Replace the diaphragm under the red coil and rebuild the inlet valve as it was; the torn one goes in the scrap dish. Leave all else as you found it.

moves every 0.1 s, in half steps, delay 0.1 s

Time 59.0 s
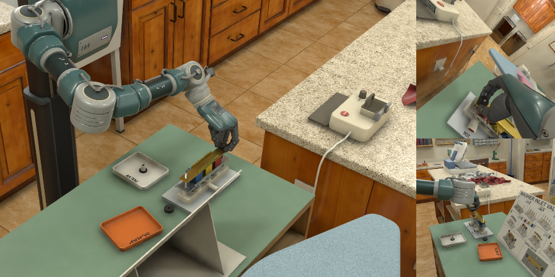C536 R522771612504600492589493455016t511531624i524562625m506564626r489543556l478542551e439714567

Rt503529488i498488495m499483492
R497498500501498502500t509525491i498491496m499485493
R499496498507486502500t511519494i499494498m499488495e484490487
R501496502511470501500t511517495i499495498
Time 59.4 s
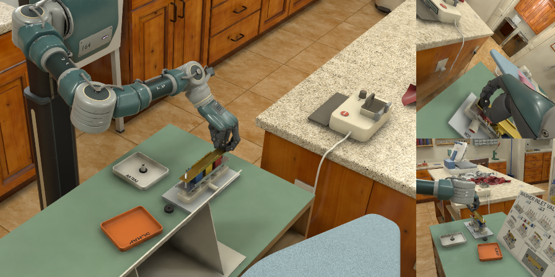C536 R522771613504600493590494458014t504532622i524559624m507565626r489543556l478542551e439714567

R500496503508438501500t511518495m499487495
R500496503506410501500t509518495i498495498m499488495e453466466
R498496504503408500500e467454475
R499496506502424499500i498493498m500490496
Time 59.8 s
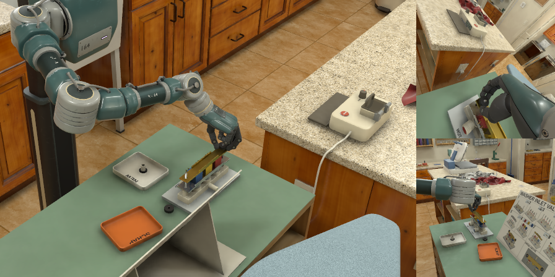C536 R522771612503600500600497505017t512530624i524562625m506563625r489543556l478542551e431710561

R499498506502434499500t503518494
R501498504502436499500m500491496
R501498504502434499500
R501498504500434497500e512524508
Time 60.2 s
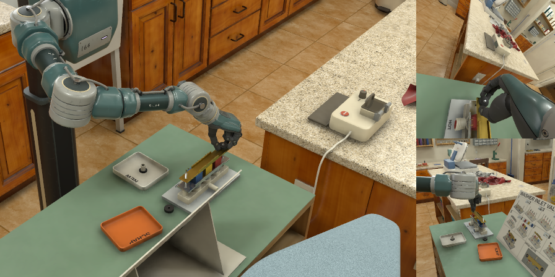C536 R522771612503600502586497551017t513530624i524562625m507563625r489543556l478542551e429705560

R499498506502434499500
R502498506500428500500
R501498504500412500500e554538539
R501498504500398500500
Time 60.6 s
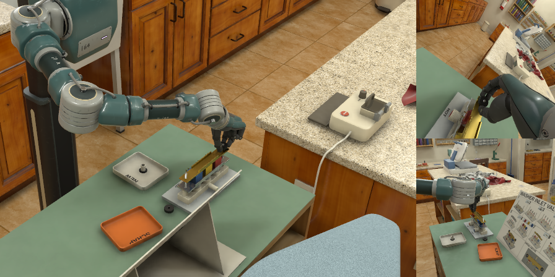C536 R522771612502600503551496586017t514529624i524562625m506562625r489543556l478542551e433711563

R501498504500388500500
R501498504501380502500e605498600
R501500504501376502500
R501498504498380501500t500514496i498492498m500494498
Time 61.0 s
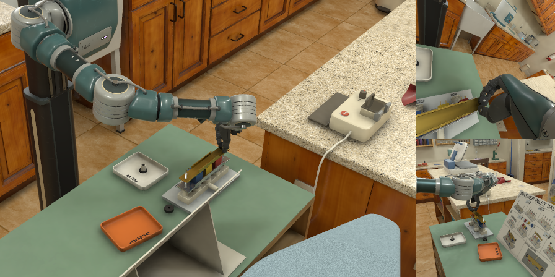C536 R522771612500600504472496596017t515530624i524563625m506562625r489543556l478542551e450714577

R499496506498408501500t500505499i499496499m500498499
R499496506500438503500t499499500i500499500m500500499
R498498504498454501500t498498500i500500499m500501500
R497500502497458502500t498497500i500500499m500502500
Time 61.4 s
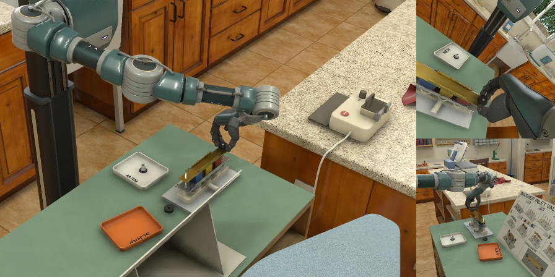C536 R523771612498600505423495564020t517530624i525566626m506563625r489543556l478542551e466712598

R496500501497460502500t499497500i499500499m500502500e527486566
R494500502497462502500t500497500i499500500m500503500e520480558
R494496499496506501500
R492498499498566501500t500499500
